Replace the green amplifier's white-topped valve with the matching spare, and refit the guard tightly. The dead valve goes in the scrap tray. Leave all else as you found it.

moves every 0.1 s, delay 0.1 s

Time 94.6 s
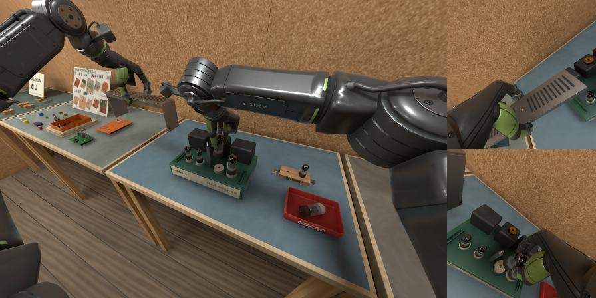C537 R498567346501600500540500592024t516525624i524564625m506562625r490543556l478542551e558523289 L429541376501600500459501409052t515487624i524421626m506420625r490457555l478458551e395530294

R501512498
R501504499
hold
hold
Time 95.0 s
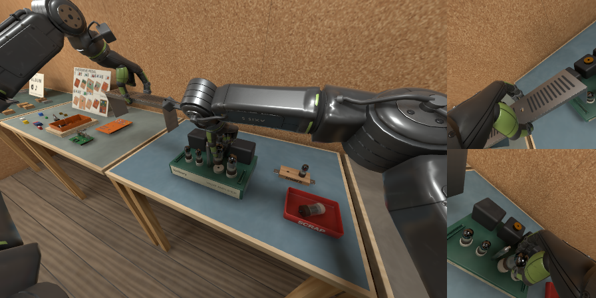C537 R497574346501600500540500592024t516525624i524564625m506562625r490543556l478542551e558526291 L429541376501600500459501409052t515487624i524421626m506420625r490457555l478458551e395530294

R499504499499500496500
R498508499499500492500
R498508499499500494500
R500506499e495508503
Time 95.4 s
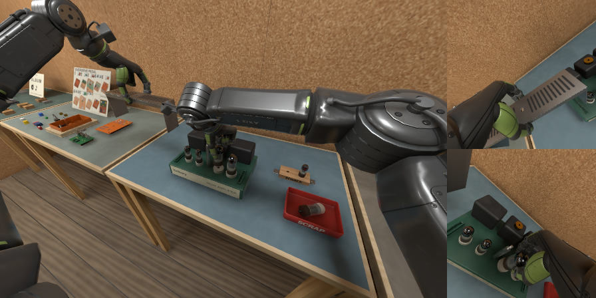C537 R497576346506600499540498592024t516525624i524564625m506562625r490543556l478542551e555526291 L429541376501600500459501409052t515487624i524421626m506420625r490457555l478458551e394530294

R501506498e499512505
R502505498e500510504
R501505498e500506502
R500506498e498505502
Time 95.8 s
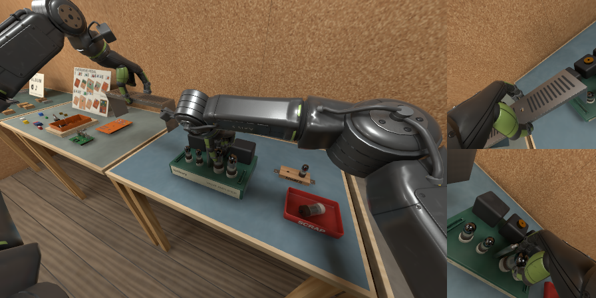C537 R497579346508600499540498592023t516525624i524564625m506562625r490543556l478542551e554530292 L429541376501600500459501409052t515487624i524421626m506420625r490457555l478458551e395530294

R500507499
R501508499
R501510498
R501511498
